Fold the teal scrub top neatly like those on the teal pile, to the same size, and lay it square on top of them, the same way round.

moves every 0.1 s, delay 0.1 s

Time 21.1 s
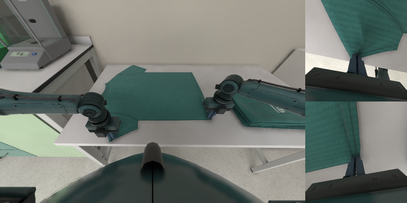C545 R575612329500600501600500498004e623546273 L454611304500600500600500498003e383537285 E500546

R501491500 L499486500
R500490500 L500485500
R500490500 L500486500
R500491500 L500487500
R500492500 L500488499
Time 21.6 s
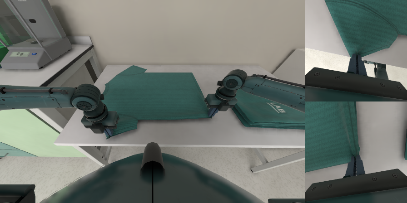C545 R575606329500600501600500498004e624544273 L454603304500600500600500498003e382534284 E500546

R500493500 L500490500
R500494500 L500492500
hold
hold
L500500500
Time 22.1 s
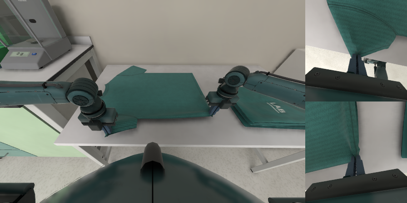C545 R575604330500600501600500498004e624544273 L454599304500600500600500498003e382532284 E500546

hold
hold
hold
B495500500
B484501500
B470501500
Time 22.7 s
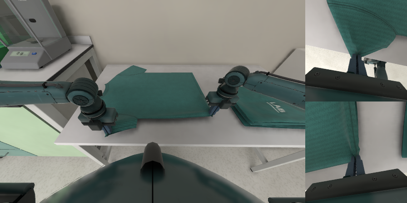C545 R575604329500600500600500498004e624544273 L454599303500600500600500498003e382532284 E500546

B457501500
B447501500
B442501500
R500499499 B442501500
B445501500
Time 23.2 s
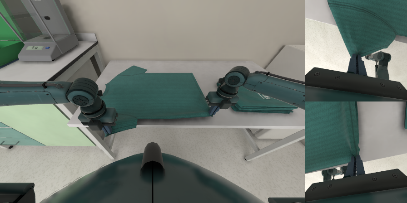C545 R575604329500600501600500498004e624544273 L454599304500600500600500498003e382532284 E500546

B453500500
B463500500
B476501500
B490501500
hold
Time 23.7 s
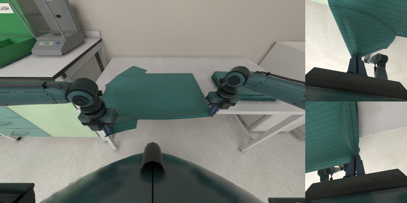C545 R575604330500600501600500498004e624544273 L454599304500600500600500498003e382532285 E500546

hold
hold
hold
hold
hold
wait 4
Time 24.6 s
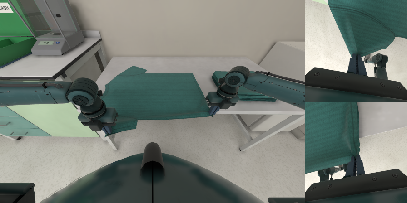C545 R575604329500600501600500498004e624544273 L454599304500600500600500498003e382532284 E500546

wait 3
L500499500
R500499501499500500500 L500495503499500500500
R500497503497500500500 L500491506498500500500
R500496504497500500500 L500489508497500500500
R501496504497500500500 L500488509497500500500
R501496505496500500500 L500486510497500500500
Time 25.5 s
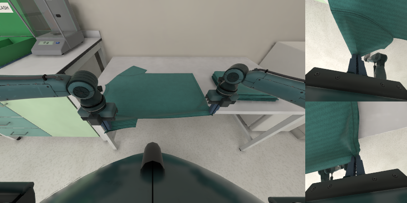C545 R575603331500600497600500498004e623544274 L454595306500600497600500498003e382531284 E500546

R500496506496500500500 L500485511496501500500
R500495506496500500500 L501485512496501500500
R501495506496500500500 L500485514496500500500
R501495506496500500500 L500485515496500501500
R501496507496500500500 L500485516495500500500
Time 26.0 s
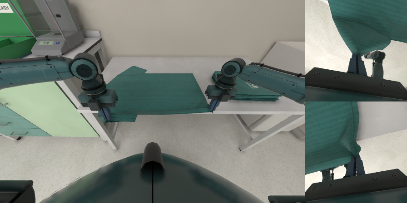C545 R575600334500599489600500498004e620543279 L454587313500599489600500498003e385528287 E500546

R500496508495500500500 L501485518495500500500
R500496507495500500500 L500486519495500500500
R501496507495500500500 L500486520495500500500
R501496508495500500500 L501487520495500500500
R501497508495500500500 L501488521495500501500
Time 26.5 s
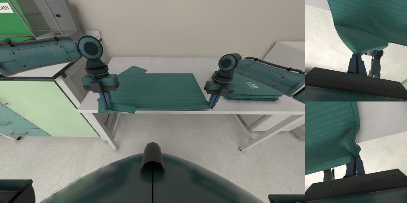C545 R576598338499598480600500498004e616543284 L454578324500598480600500498003e390526292 E500546

R501497508495500500500 L500489521495500501500e515494511
R501497508495500500500 L500490521495500500500e516494511
R500497508495500500500 L500491521495500500500
R500498508495500500500 L501493521496500500500
R501498508496500499500 L501494521496500500500
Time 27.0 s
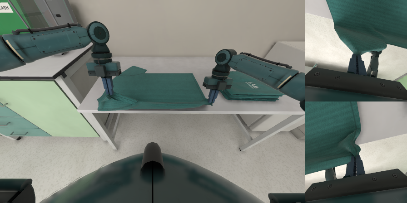C545 R576596343499595469600500498004e609543292 L455572337500595470600500498003e401523300 E500546

R501499507496500499500 L501495520495500500500
R501499507496500500500 L501496519495500500500e521494510
R500499507496500500500 L500497519496500500500e522490509
R500499506496500500500 L500497518497501500500
R500499505497500500500 L500498516497501500500
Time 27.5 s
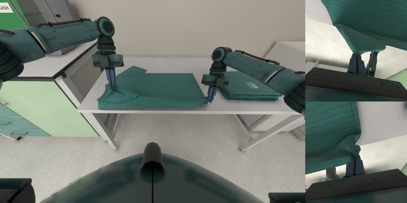C545 R576595347499592462600500498004e602542297 L455570347500592462600500498003e413521306 E500546

R501499505497500500500e491495506 L500499514497500501500
R501500504497500500500e490494508 L501500513497500501500
R500500504498500500500e492493506 L501501511498500500500
R500500503e496496503 L500500507
hold
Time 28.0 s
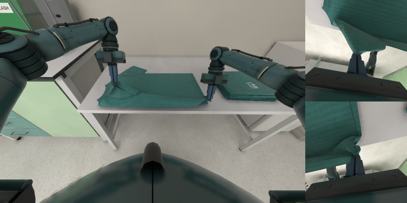C545 R577595349499591458600500498004e598540300 L455570353499591458600500498003e422522309 E500546

hold
hold
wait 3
R500501501
hold
R500500500
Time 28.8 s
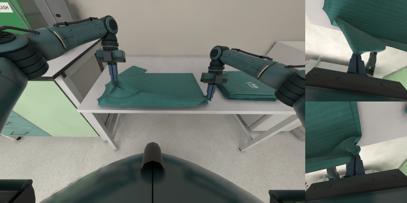C545 R576595349499591458600500498004e598540300 L455569354499591458600500498003e422522309 E500546

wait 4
B501500500
R500500499 L500500499
R500500498 L500500498 B502500500
R500500497 L499500496 B503500500
R499500496 L499500495 B505499500
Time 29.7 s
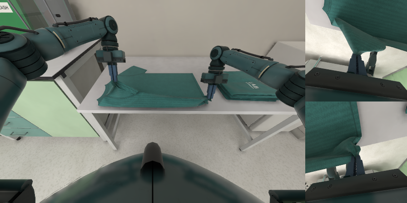C545 R577595349499591458600500498004e598540300 L455569353499591458600500498003e422522309 E500546

R499500494499500500500 L499500495 B506499500
R500500493 L499499494 B507499499
R499500492 L499500492 B508499499
R498500492 L499500490 B509499500
R499501491 L498500490 B510499500
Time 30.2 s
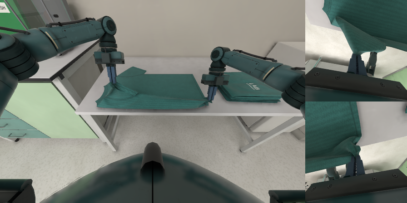C545 R576595345499591458600500498004e601540298 L454569349499591458600500498003e417522307 E500546

R499500489 L498499489 B511499499
R498500489 L498499488 B512499499
R498500488 L498500487 B513499500
R498500487 L498500487 B513499500
R498500486 L498500486e488497494 B514498499
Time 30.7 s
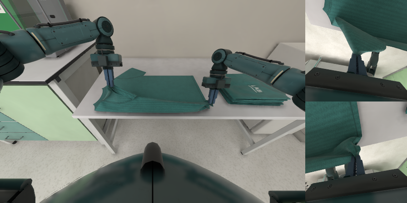C545 R575595339499591458600500498004e606540294 L453569343499591458600500498003e410522304 E500546

R498500486 L498500485e488495493 B515498499
R498500486500499500500 L498500485 B515498499
R498500486 L497500485 B516499499
R498500485 L497499484500499500500 B516499499
R498500485 L497500484 B516498500
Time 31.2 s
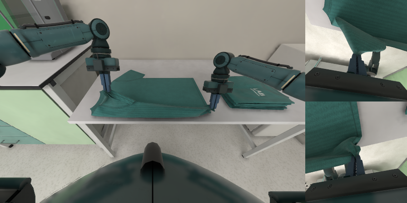C545 R574595331500591458600500499004e611541289 L452570334499591458600500498003e403521300 E500546

R498500484 L498499483 B516498500
R498500484 L498499484 B517498499
R497500484 L497500484 B517498499
R498500484 L498500484500500501500 B516498499
R498500485 L498500484 B516498499
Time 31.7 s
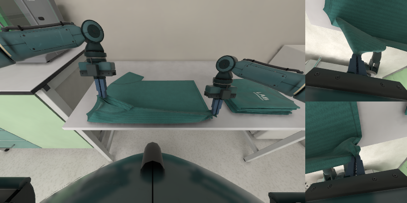C545 R572595321500590457600500499004e617541284 L451570324499591458600500499003e396521295 E500546

R498500485 L498500484 B516499499
R498500486 L498500485 B516499500
R498500486 L497499485 B515498500
R498500486 L498499486 B514498499
R499500487 L498500487e493498493 B513499499
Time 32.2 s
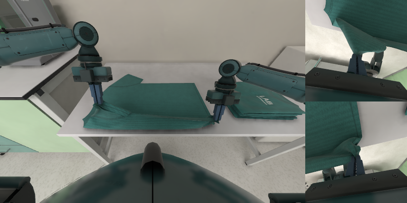C545 R571595314500591457600500499004e619542279 L449569317499591458600500499003e391521291 E500546

R498500488 L498500487e492498492 B513499499
R498500488500499500500 L498500488e493498493 B513499500
R499500489 L499500489500500500500 B511498500
R499500490 L498500490 B510499499
R499500491 L499500491 B509499499
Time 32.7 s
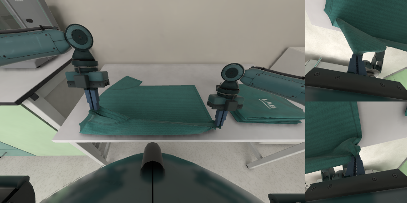C545 R570596307500591458600500500004e622542276 L448570309500591458600500499003e387521288 E500546

R498500492 L499500492 B509499500
R499500494 L499500493 B507499500
R500500495 L499500494 B506499500
R500499495 L499500495 B505500500
R500500496 L500500496 B504500500
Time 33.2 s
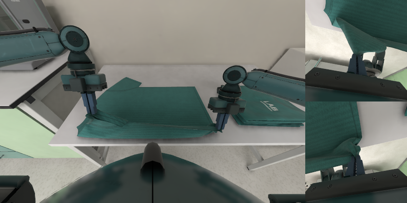C545 R570596303500590457600500500004e623542274 L448570306500591458600500499003e386521286 E500546

R499500498
L500499499 B501500500
hold
R500500500
hold
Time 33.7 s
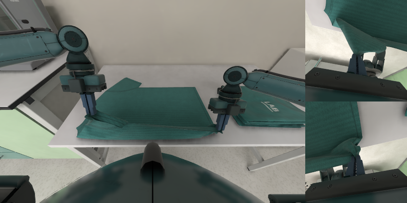C545 R570596303500590457600500500004e624542274 L448570305500591458600500499003e385521286 E500546

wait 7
R500501502 L500501505
R500501503499500500500 L500503509499500500500
R500502504498500500500 L500505512498500500500
R501502505 L500506513498500500500
R501502506498500500500 L500506514498500500500
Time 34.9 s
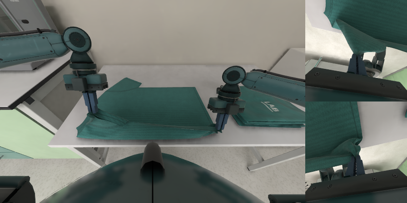C545 R570596304500590456600500500004e623542275 L448571308500590456600500499003e387522288 E500546

R500502506498500500500 L500507515498500500500
R500503506498500500500 L500508517498500500500
R501503506498500500500 L501509517498500500500
R501504506497500500500 L501510517498500500500
R500504507497500499500 L500511517497500500500
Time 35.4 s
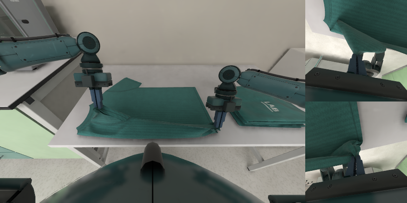C545 R570597307499588453600500499004e621543278 L448575317500588452600500500003e392524293 E500546

R500504507497500499500 L500512517497500500500
R500504507497500500500 L500513518497500500500
R501505506497500500500 L500514518497500500500
R501505506497500500500 L500515517497500500500
R501505507497500500500 L500515516498500500500
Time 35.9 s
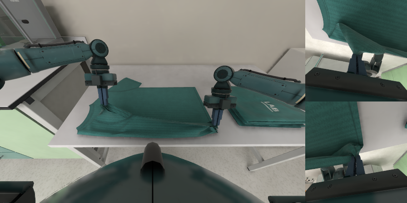C545 R570600311500585447600500499004e618545282 L448582327500585447600500500003e399528299 E500546

R500505507497500500500 L500516516498500500500e516506511
R500506506497499500500 L501516516497500500500
R501506506498499500500e494499507 L501516515497500500500
R500506506498500500500e495496506 L500517514497500500500
R500505505497500500500e494496507 L500517512497500500500
